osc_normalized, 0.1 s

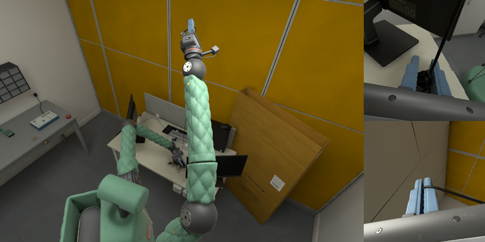R 457 374 1501, 16 84 52, 48 40 -78, 2. L 535 632 143, 38 -84 -38, -92 -37 -11, 19. Camera 199 -455 1793, 20 69 -69, 97 -25 3

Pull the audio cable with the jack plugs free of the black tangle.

[-0.001, 0.002, 0.001, 0.000, 0.000, 0.000, 1.00, 0.000, 0.000, 0.000, 0.000, 0.000, 0.000, 0.66]
